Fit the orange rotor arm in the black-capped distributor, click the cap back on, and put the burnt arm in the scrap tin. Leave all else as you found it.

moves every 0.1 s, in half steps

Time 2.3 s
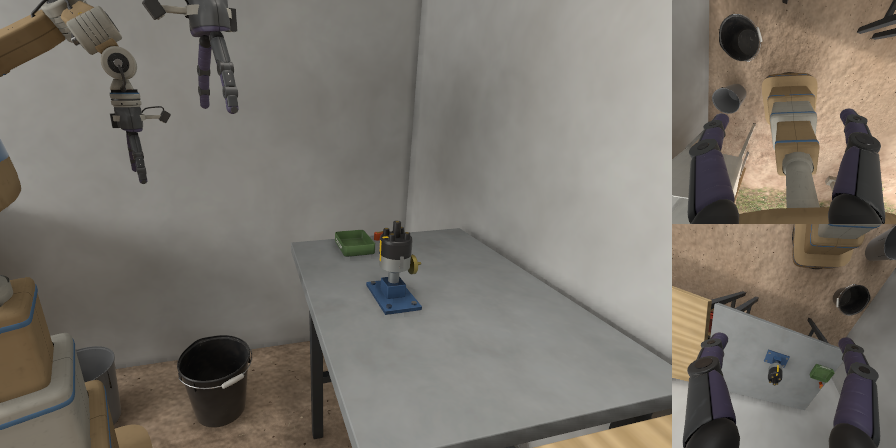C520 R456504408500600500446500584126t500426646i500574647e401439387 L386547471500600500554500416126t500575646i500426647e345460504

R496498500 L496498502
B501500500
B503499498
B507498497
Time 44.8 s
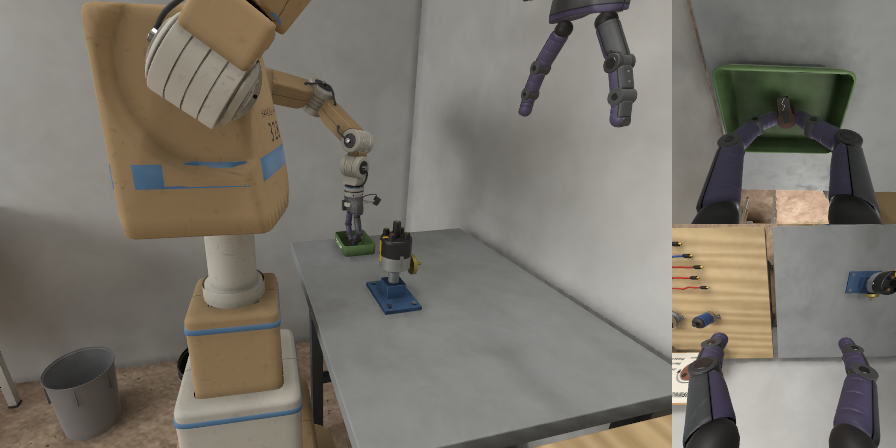C520 R572504368500600500482500598126t500426646i500574647e513439369 L517612527500600499531499405015t500519645i500487646e487506554

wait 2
Lt500478490i500531482
Lt500492498i500512496
Lt500501500i500499500
Lt500503500i500497500
Lt500505500i500496500
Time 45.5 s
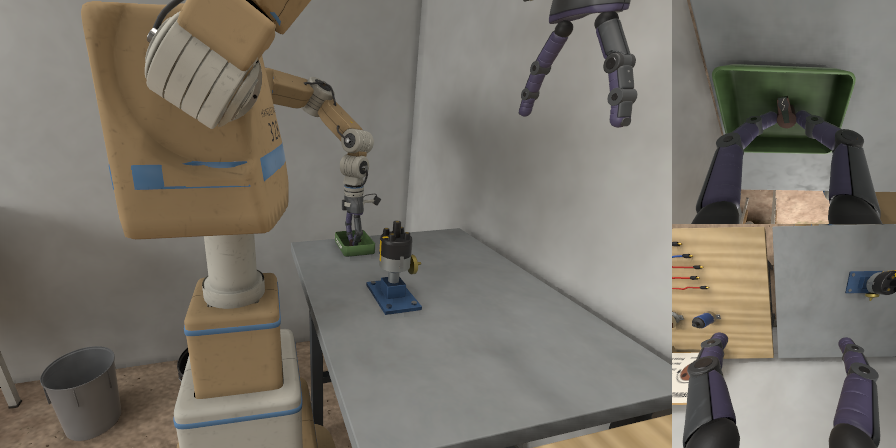C520 R572504368500600500482500598126t500426646i500574647e513439369 L517612527500600499531499405020t500522645i500485646e487506554

Lt500509500i500487500
hold
Lt500502500i500491500
L499494498i500497500
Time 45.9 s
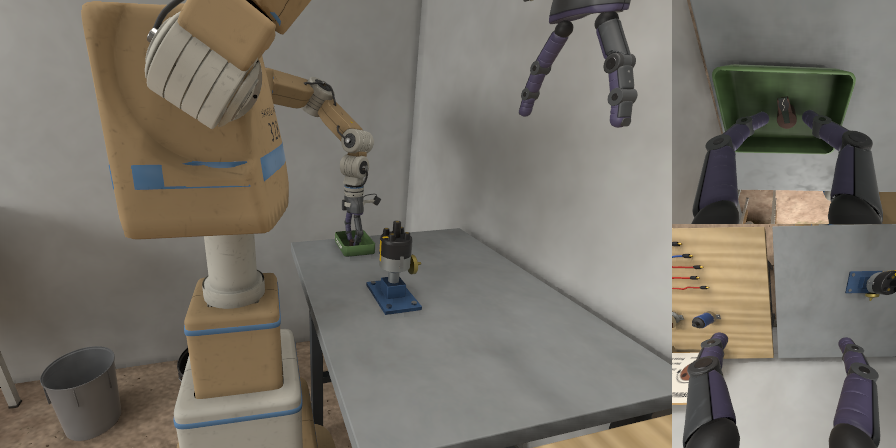C520 R572504368500600500482500598126t500426646i500574647e513439369 L517612527500600499531499405039t500530645i500474646e487506554

L499480498
L499462498
L497436499
L497414499
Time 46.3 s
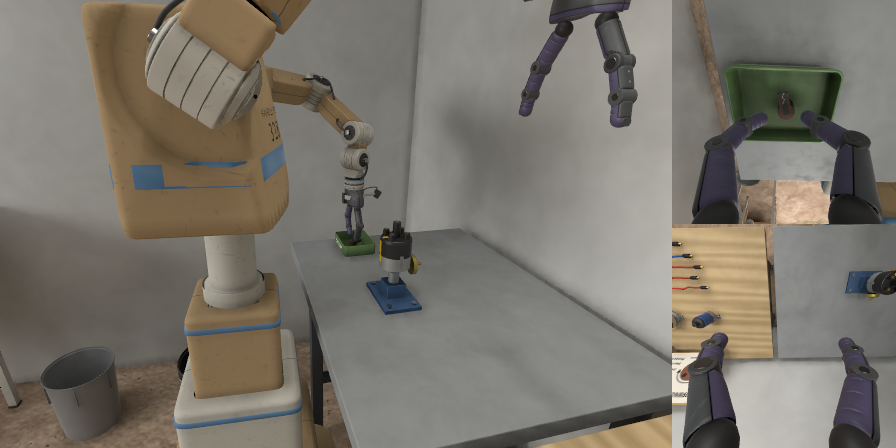C520 R572504368500600500482500598126t500426646i500574647e513439369 L517607527500600499531499405038t500528645i500473646e485501556

L497404499
L497400499
L497422499
L499446498501500502500
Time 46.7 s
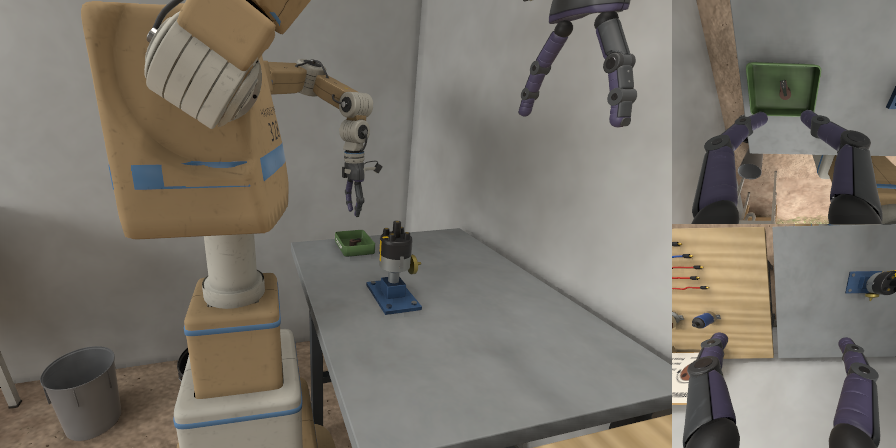C520 R572504368500600500482500598126t500426646i500574647e513439369 L517586527501600499531499405038t500528645i500473646e481491559

L499470498
hold
hold
L497498497
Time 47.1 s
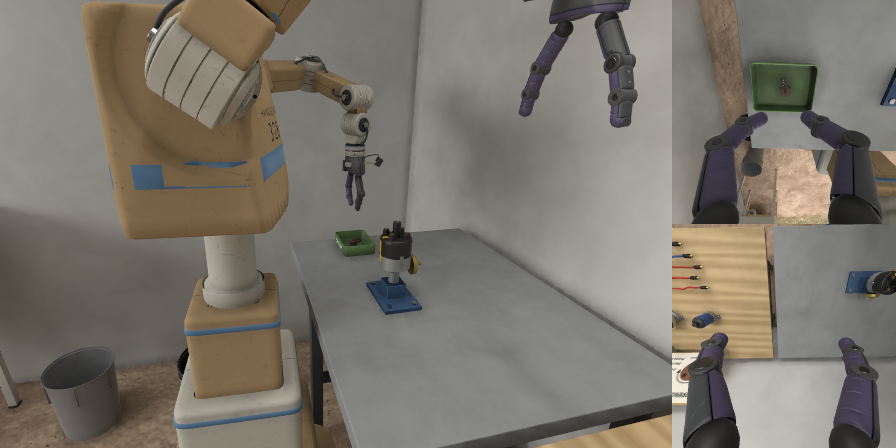C520 R572504368500600500482500598126t500426646i500574647e513439369 L517582527500600500531500405038t500528645i500473646e481489559

hold
hold
hold
hold
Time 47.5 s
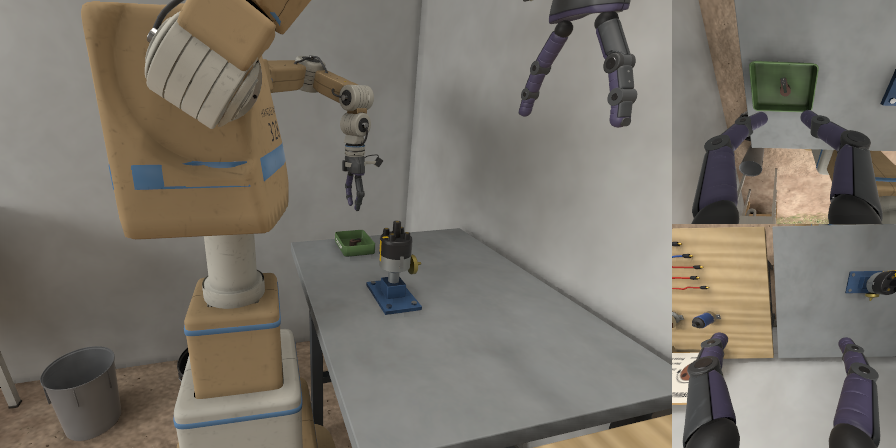C520 R572504368500600500482500598126t500426646i500574647e513439369 L517582527500600500531500405038t500528645i500473646e481489559

hold
hold
hold
hold
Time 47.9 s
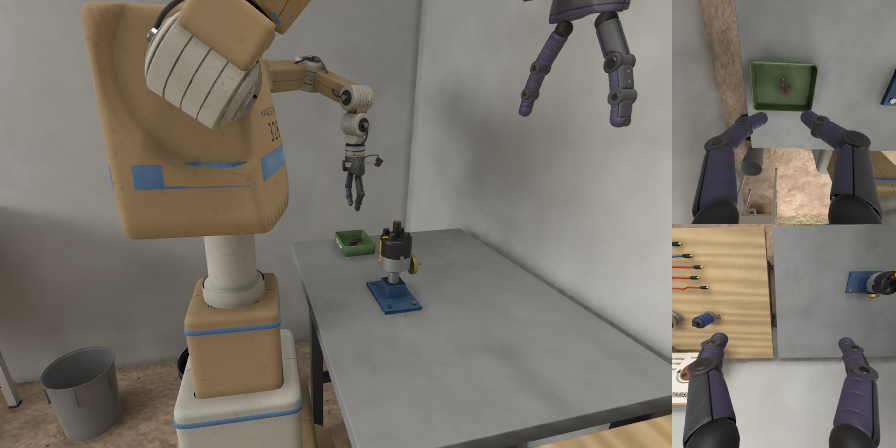C520 R572504368500600500482500598126t500426646i500574647e513439369 L517582527500600500531500405038t500528645i500473646e481489559

done
